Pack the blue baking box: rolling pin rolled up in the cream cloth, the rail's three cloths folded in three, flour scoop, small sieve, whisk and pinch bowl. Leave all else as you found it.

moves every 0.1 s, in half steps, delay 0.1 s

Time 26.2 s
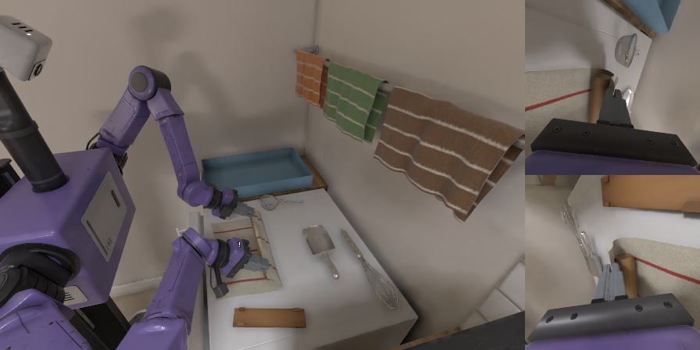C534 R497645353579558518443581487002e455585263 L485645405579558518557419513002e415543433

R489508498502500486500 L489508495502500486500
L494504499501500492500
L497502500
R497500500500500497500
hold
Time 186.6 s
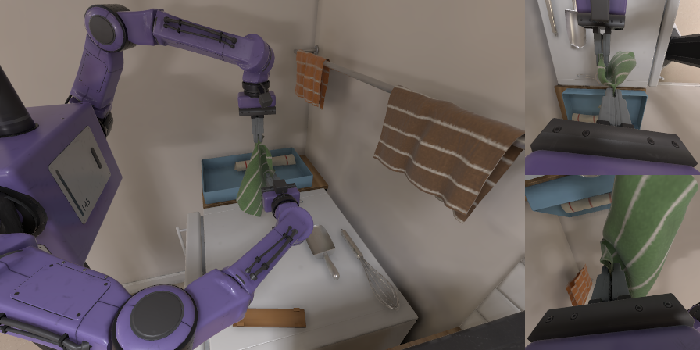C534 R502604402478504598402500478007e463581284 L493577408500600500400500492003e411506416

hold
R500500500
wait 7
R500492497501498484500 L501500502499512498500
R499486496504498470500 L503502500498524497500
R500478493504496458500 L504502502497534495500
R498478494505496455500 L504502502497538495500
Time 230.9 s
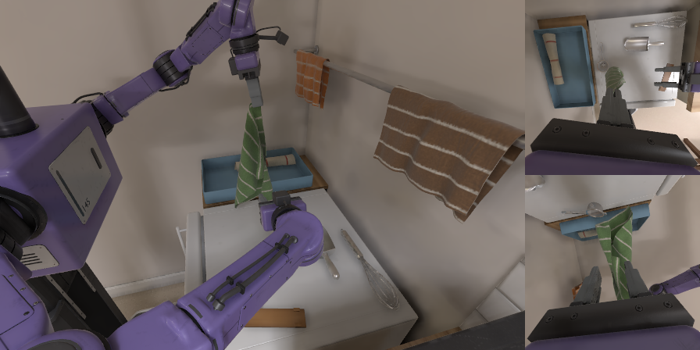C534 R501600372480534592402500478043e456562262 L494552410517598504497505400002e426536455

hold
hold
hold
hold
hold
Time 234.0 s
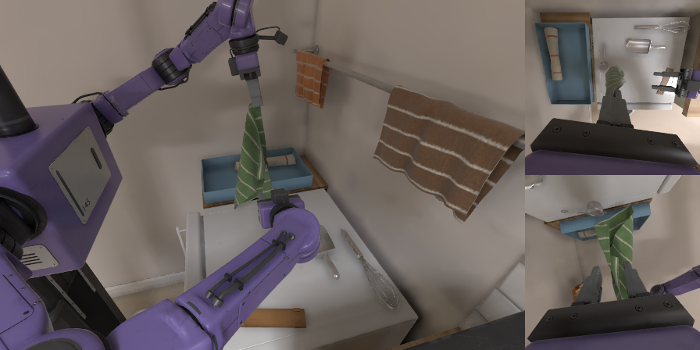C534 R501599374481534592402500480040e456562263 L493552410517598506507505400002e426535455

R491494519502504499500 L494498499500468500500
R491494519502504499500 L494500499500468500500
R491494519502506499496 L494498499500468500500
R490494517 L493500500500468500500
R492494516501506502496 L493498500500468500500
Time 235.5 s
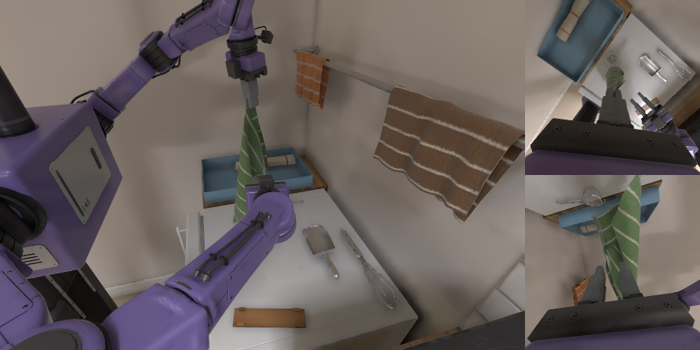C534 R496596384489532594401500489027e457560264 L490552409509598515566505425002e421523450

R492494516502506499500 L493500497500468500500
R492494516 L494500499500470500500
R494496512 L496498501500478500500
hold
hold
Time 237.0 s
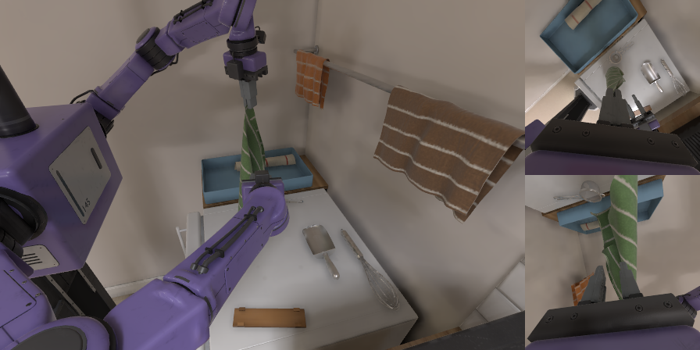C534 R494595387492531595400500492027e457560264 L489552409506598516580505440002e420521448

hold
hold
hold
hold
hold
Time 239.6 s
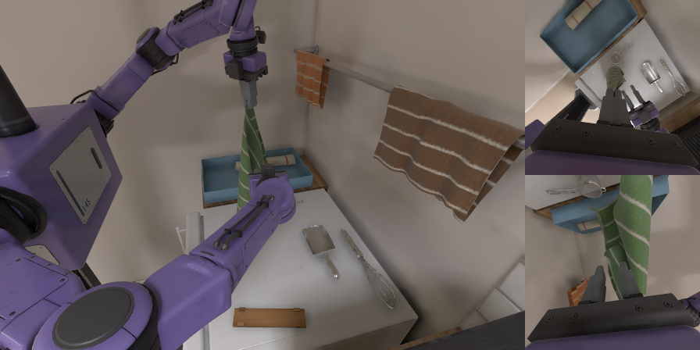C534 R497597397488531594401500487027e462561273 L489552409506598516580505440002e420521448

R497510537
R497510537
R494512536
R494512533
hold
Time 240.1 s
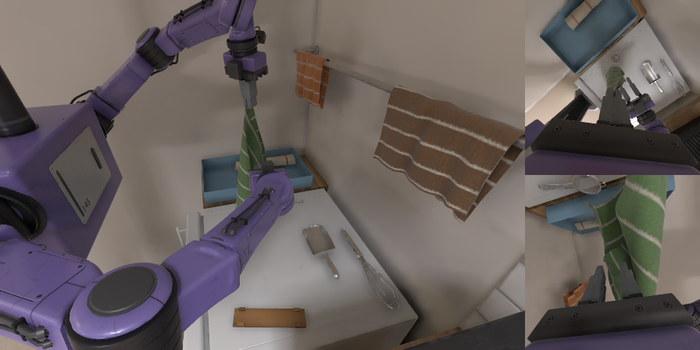C534 R496598404488531594401500487027e464563280 L489552409506598516580505440002e420521448

R496504512
hold
hold
hold
R500500500
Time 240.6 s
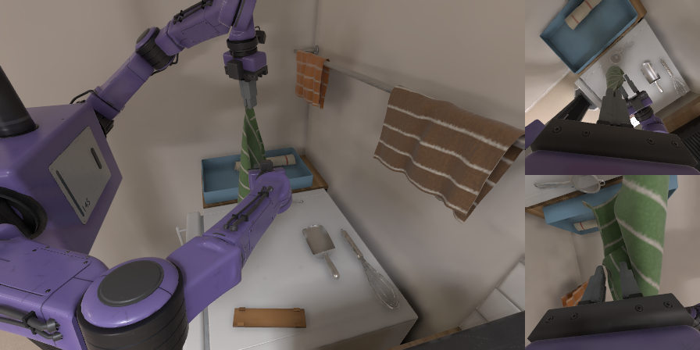C534 R496599406488531594401500487027e465563282 L489552409506598516580505440002e420521448

hold
hold
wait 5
R500500500500500500485
hold
hold
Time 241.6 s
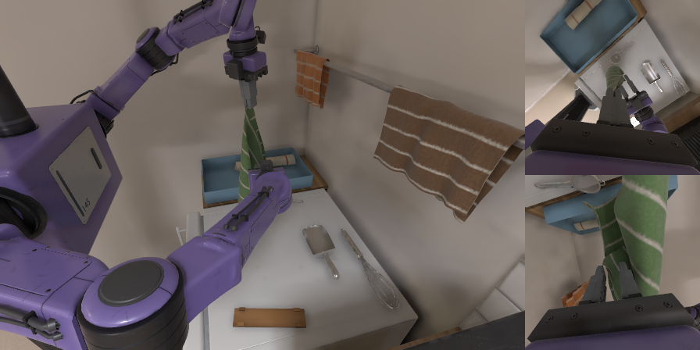C534 R496599407488531594401500487013e465563282 L489552409506598516580505440002e420521448

R499500498
R499500498500500500494
R500498497500500500487
hold
hold
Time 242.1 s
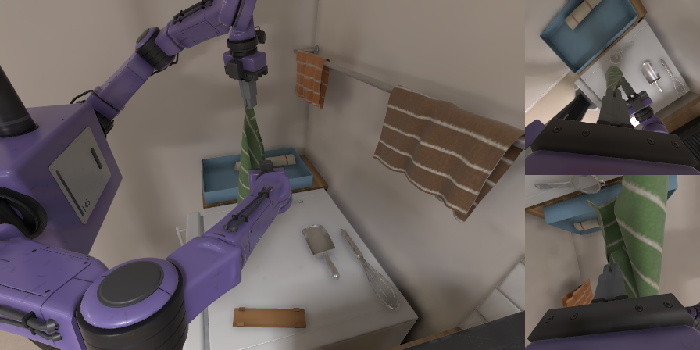C534 R496599406488531594401500487002e465563282 L489552409506598516580505440002e420521448

hold
hold
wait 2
R503494483492498496500 L500502500497492495500
R507490465484496492500 L502506499494484492500
R511482453477494489500 L503508500492478489500
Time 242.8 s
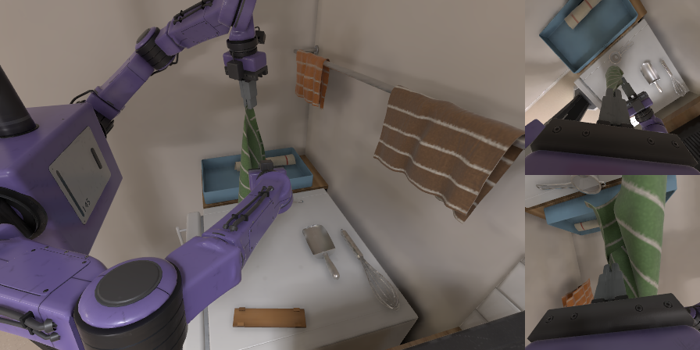C534 R496599405488533594401501487002e465563282 L489552409507599516581504441002e420521448

R512478448475494488500 L503508500492476486500
R511474446475492488500 L503508500492476486500
R512472445475492488500 L503508500492476486500
R512470445475492488500 L503508500491474487500
R512468445474494487500 L504510499491476487500
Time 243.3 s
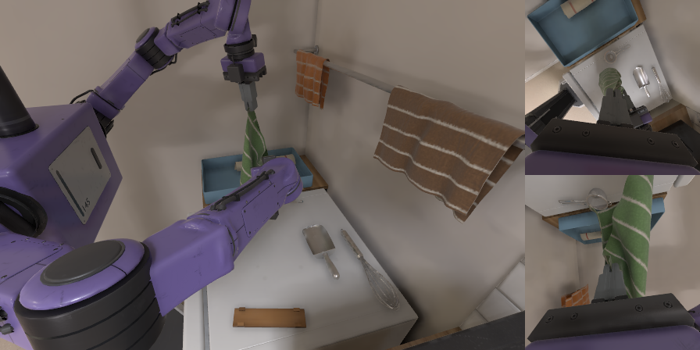C534 R498594395487548586402506481002e462551278 L490554409514598512589493455002e418521452

R513464442471498484500 L503510500491476487500
R513460439466502480500 L503510500491476487500
R514456436464504477500 L503508500492474486500e492506520
R513450432461506476500 L503508500492474486500
R513446432461508476500 L503508500492476486500
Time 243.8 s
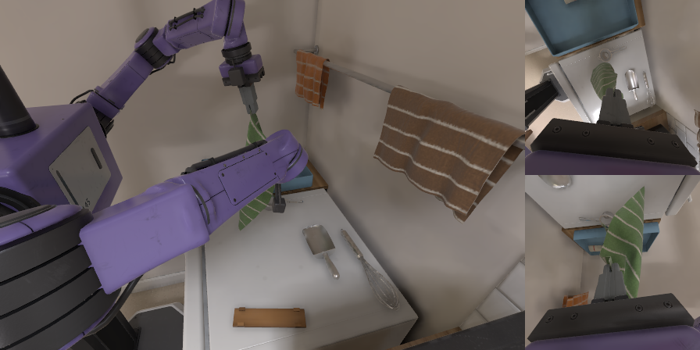C534 R501587383494567574403514479002e457537275 L490556409521597509594483472002e416522456

R511444433461508476500 L503508500491476487500
R509446440463508475500 L504508502491476487500
R506446447463508475500 L504508502491476487500
R506450454463510475500 L504508502491476487500
R507452458461512476500 L504508502492474486500
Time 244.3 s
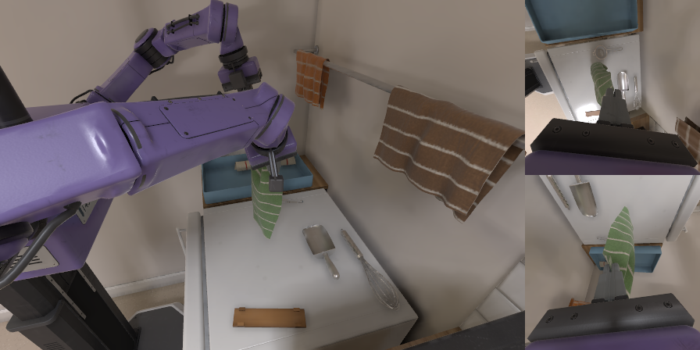C534 R503576370510583555405525480002e447522275 L491558409528596508596473489002e414522459

R508454463461514476500 L504510502492474486500
R506454464460514474500 L503508500492476486500
R504454468462514473500 L503508500491476487500
R502456469463516475500e451450542 L503508500491476487500
R500456473463516475500 L504508502491476487500
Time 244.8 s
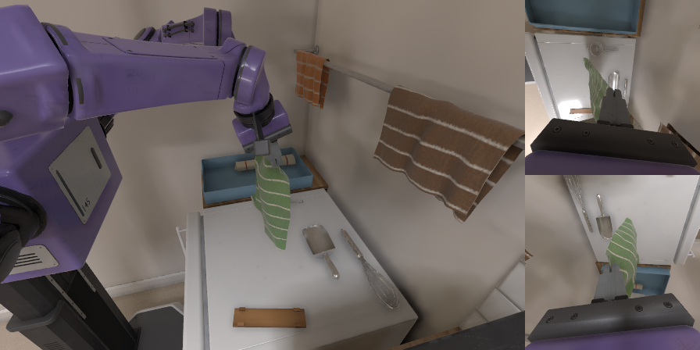C534 R504567363528591530408535480002e437509281 L492560410536593508593464507002e411522461

R499460478464514477500 L504508502494476487500
R500470486473510482500 L502506503496482491500
hold
L500500500
hold
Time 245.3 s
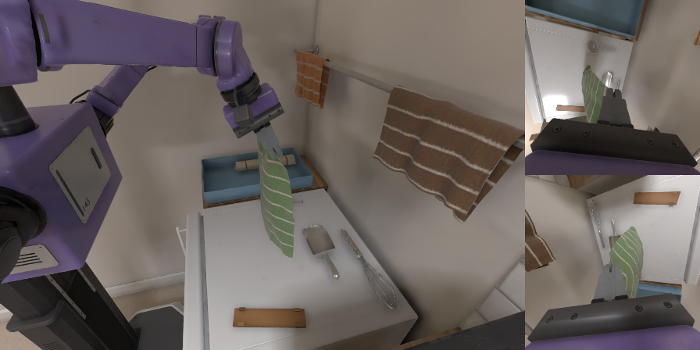C534 R504561360541591510412542480002e429502289 L492561410541591509589458520002e410521462

hold
hold
hold
hold
hold
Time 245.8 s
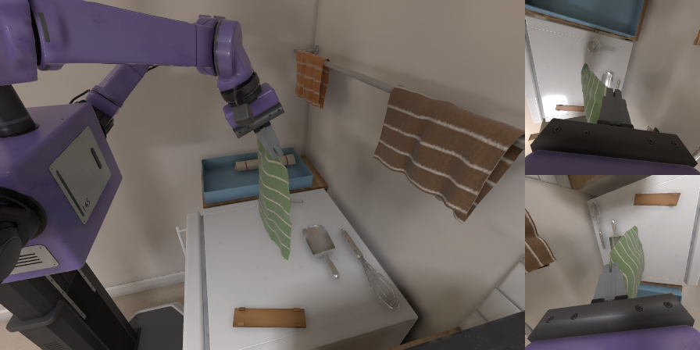C534 R504561359541591509412542480002e429502290 L493561410541591509589458520002e410521462

hold
hold
hold
hold
hold
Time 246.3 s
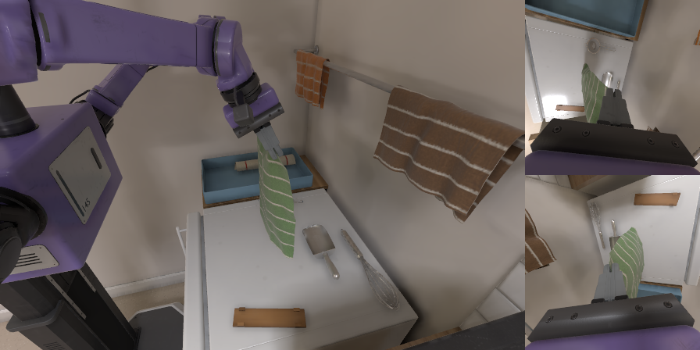C534 R504561359541591509412542480002e429502290 L493561410541591509589458520002e410521462

hold
hold
hold
hold
hold
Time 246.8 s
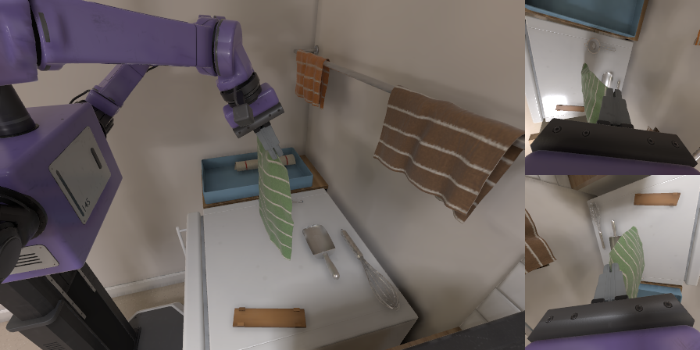C534 R504561359541591509412542480002e429502290 L493561410541591509589458520002e410521462

hold
hold
hold
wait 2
R512498496502492499500 L497498492498492501500
R523496494502486499500 L496496483497484502500e509492481
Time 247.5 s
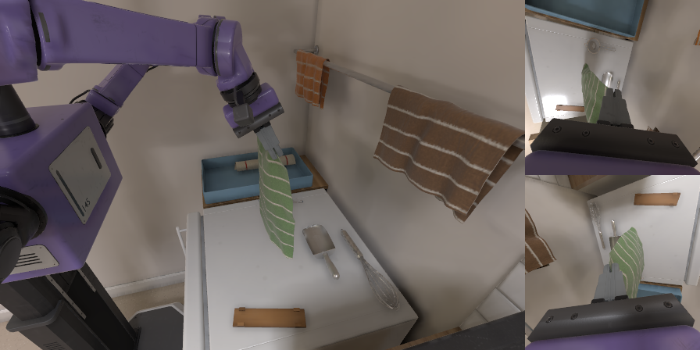C534 R504561359541591509412542480002e429502290 L493561410541591509589458520002e410521462

R532494490502480499500 L494494477498478504500
R537492486500476497500 L495494472498476504500
R538494485500474497500 L495494472498476504500
R538492488500474497500 L493492473498474504500
R536492489500474500500 L492492474498474504500
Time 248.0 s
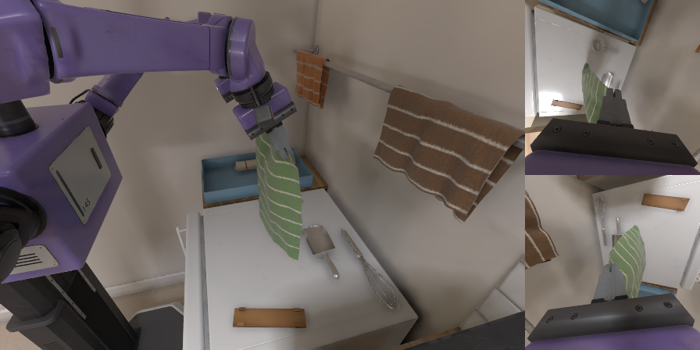C534 R510560358540590515415543469002e433505286 L492560406537592513586461532002e411518457

R537492491500474500500 L492492474496474505500
R536494489500476500500 L492492474499474506500
R536494489502476499500 L493494476497474507500
R536492489500476497500 L493494473499476506500
R535494487500476497500 L493492476498476504500
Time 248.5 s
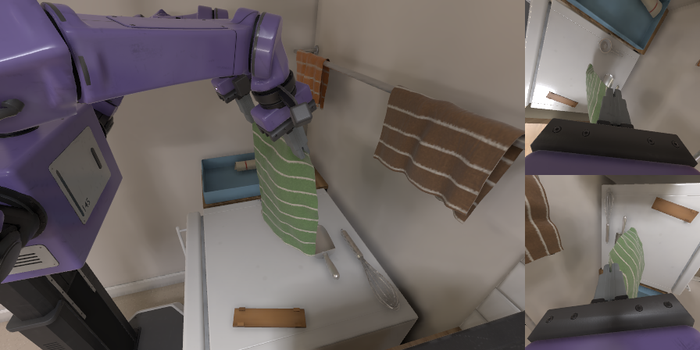C534 R517558356537590522422543455002e439510283 L490559401531593518580464548002e412513449

R526494492500482497500 L495494482
L496496491498490501500
hold
hold
hold
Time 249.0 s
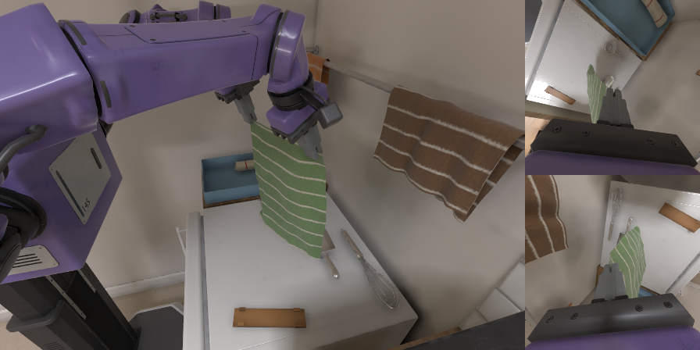C534 R522558354536590526428544447002e442513281 L489558397527594520575466556002e413511444

hold
hold
hold
B500500505
B500500515
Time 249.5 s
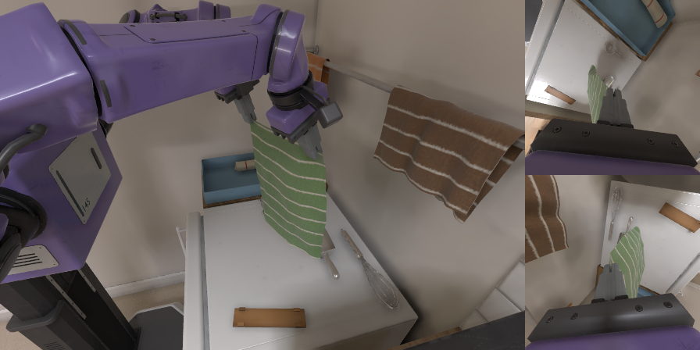C534 R522558354536590526428544447002e442513281 L489558398527594520575466557002e413511443

B499500529
R499500506 B499500541
L497500507 B498500551
R497500507 B498500560
B498500567
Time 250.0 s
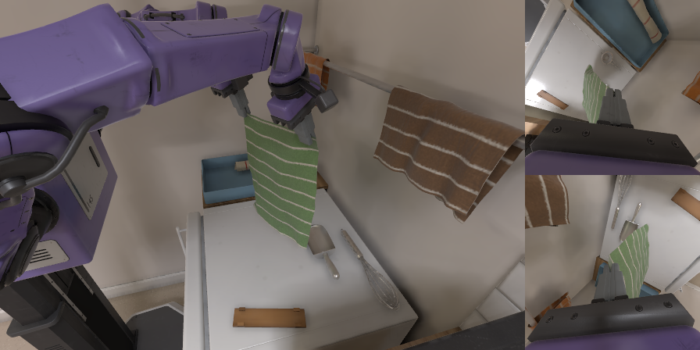C534 R521558372532590530435544439002e450513291 L484558411525594523568466565002e402511448

R497498502500498500500 B498500573
L498500501 B498500576
B498500578
B498500578
R498500501 B498500576
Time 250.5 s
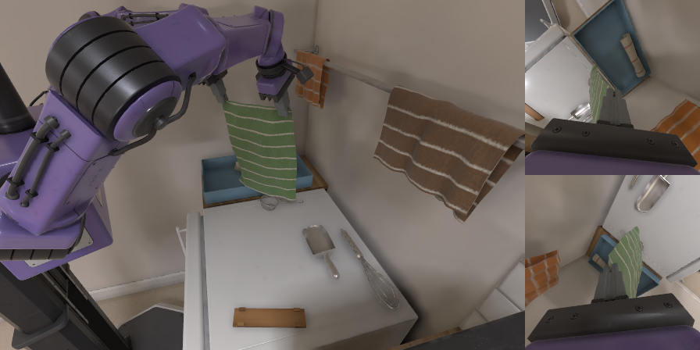C534 R510558414523590538454544423002e464513316 L463558442518594529548466581002e375511455

B498500572
B498500565
B498500557
R502498496 B498500547
B499500537
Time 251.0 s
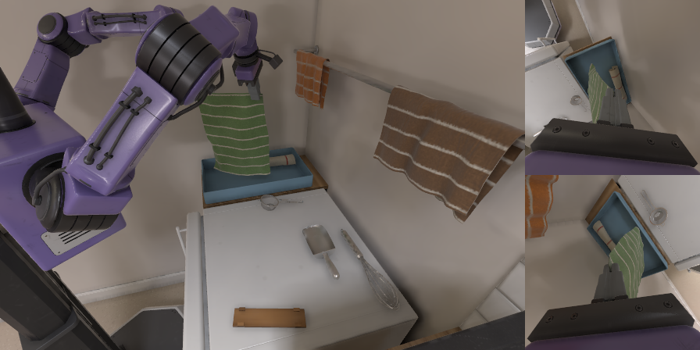C534 R490558449512590542475544414002e470513343 L438558464510594532526466590002e349511454

L503498498 B499500525
R503500498 B500500513
R505500497500502500500 L505500497
hold
hold
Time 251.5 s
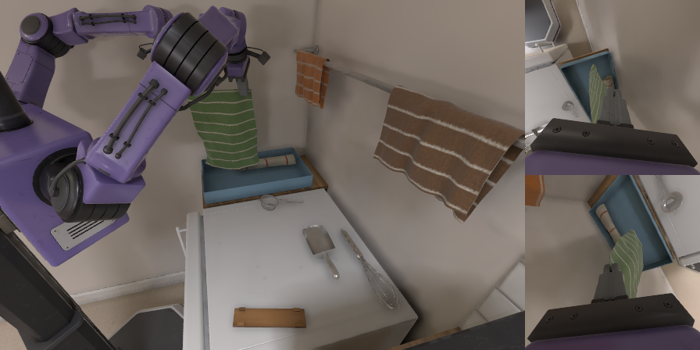C534 R482558459509590543482544412002e471513351 L428557469507594533519466592002e341511452

R499500498
hold
hold
hold
hold
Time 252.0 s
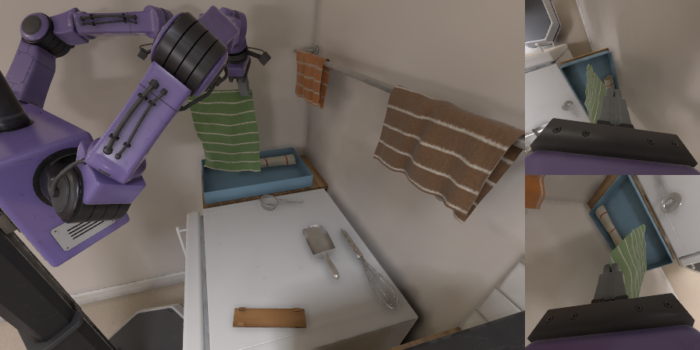C534 R482558458509590543482544412002e471513351 L429558469507594533519466592002e341511452

hold
hold
hold
hold
hold
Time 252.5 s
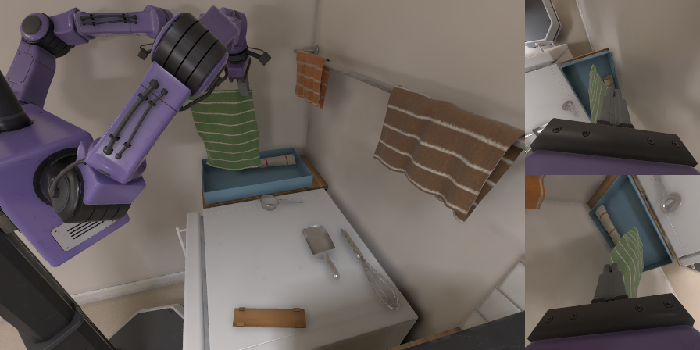C534 R482558458509590543482544412002e471513351 L429558469507594533519466592002e341511452

hold
hold
hold
hold
hold
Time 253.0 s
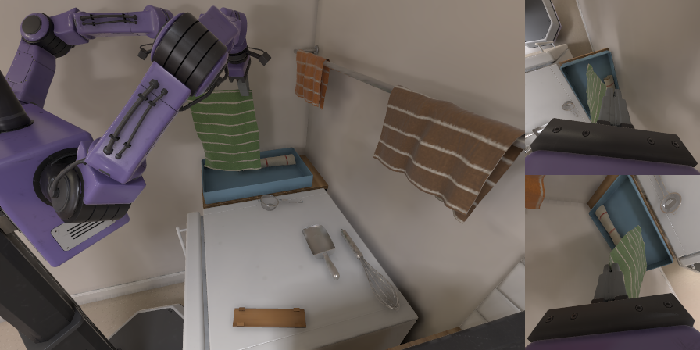C534 R482558458509590543482544412002e471513351 L429558469507594533519466592002e341511452

hold
hold
hold
hold
hold
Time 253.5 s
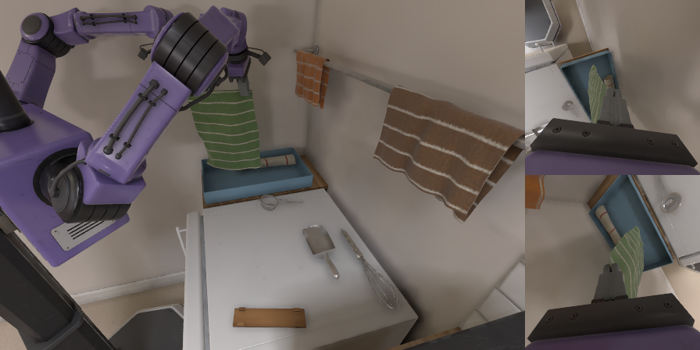C534 R482558458509590543482544412002e471513351 L429558469507594533519466592002e341511452

hold
hold
hold
hold
hold
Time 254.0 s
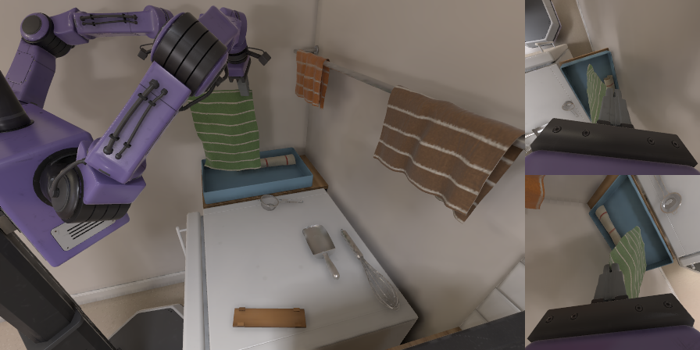C534 R482558458509590543482544412002e471513351 L429558469507594533519466592002e341511452

hold
hold
hold
hold
hold
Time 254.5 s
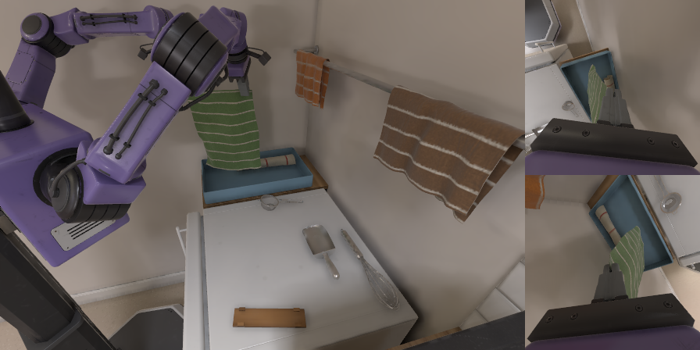C534 R482558458509590543482544412002e471513351 L429558469507594533519466592002e341511452

hold
hold
hold
hold
hold
R509500520500494500500 L508500501500492500500
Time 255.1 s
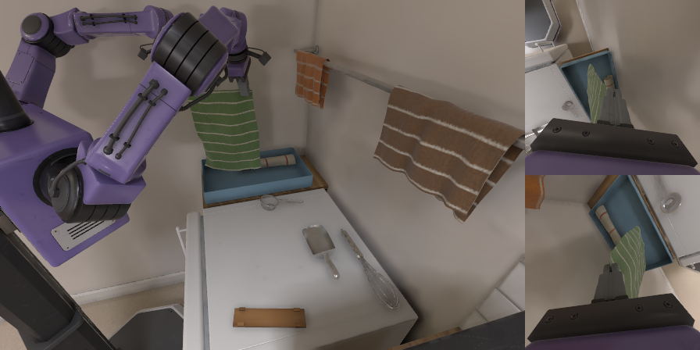C534 R482558458509590543482544412002e471513351 L429558469507594533519466592002e341511452

R519500541500486500500 L518500504500486500500
R528504556500480500500 L526504506500480500500
R531506561500478500500 L529506506500478500500
R530510560500478500500 L529508506500478500500
R528508556502476499500 L525508504502478499500
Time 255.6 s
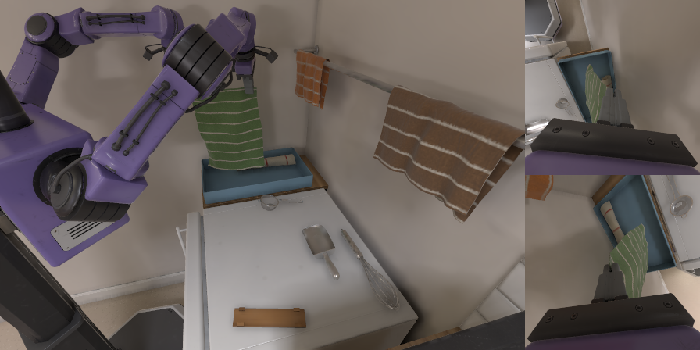C534 R487558467505590543490544411002e471517359 L433558470503594534509466594002e346511450

R523510550502476499500 L522508504502478499500
R521510547502476499500 L518510504502478499500
R517512542500478500500 L517512503500478500500
R517514537500478500500 L515514504500478500500
R510516532500478500500 L514516502500478500500
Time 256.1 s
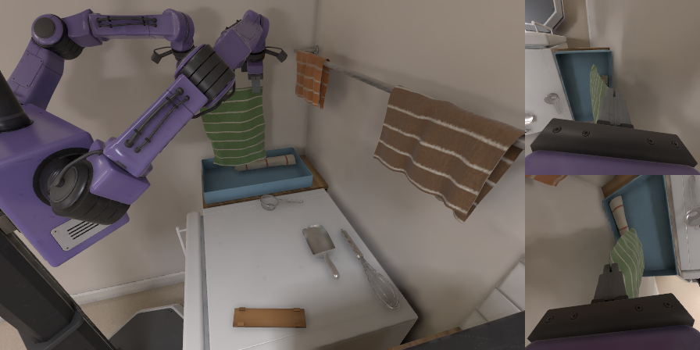C534 R491560476498590544505544410002e471525372 L437560471498594534495466594002e354512446

R508516526500478500500 L508516501500478500500
R504518519500482500500 L506518501500482500500
R503522515 L504520499500488500500
R500526514502492499500 L504526499500492500500
R502532513 L503532500500494500500e509512509
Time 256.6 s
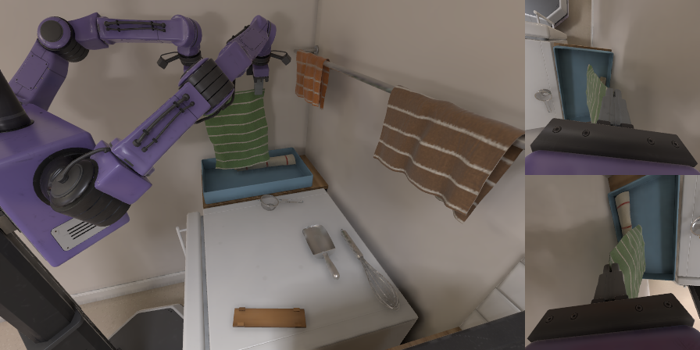C534 R492564481492590543516543411002e468532380 L439564471494594534483466593002e358514444

R501536512500494500500 L503538500500494500500
R501542509 L504542499
R500546507500494500500 L503544500500496500500
R501544504 L502544499500496500500
R500534500 L500534497
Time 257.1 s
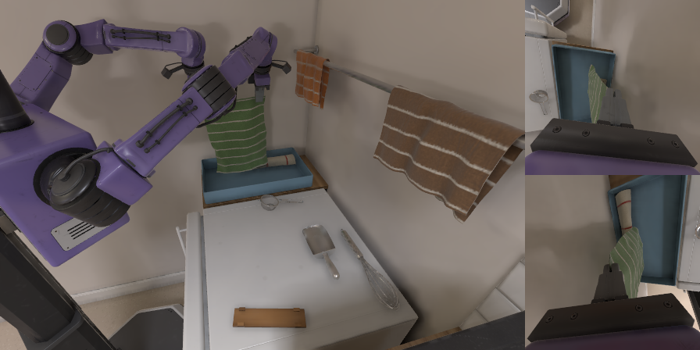C534 R493572483491590543519544412002e469535382 L440572471493594533480466592002e360516445

hold
R499506498
hold
hold
hold
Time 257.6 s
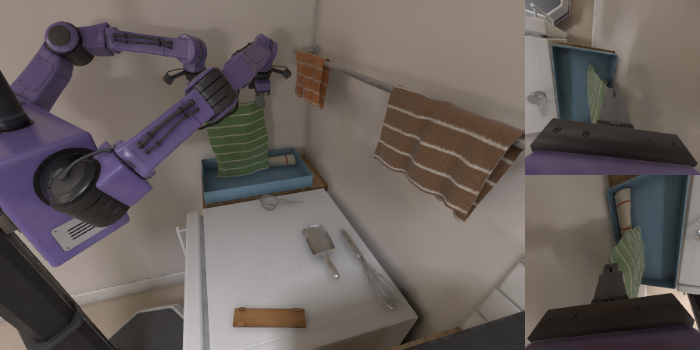C534 R493575483491590543520544412002e470536381 L440575471492594533479466592002e360517446

hold
R500500500
hold
hold
hold
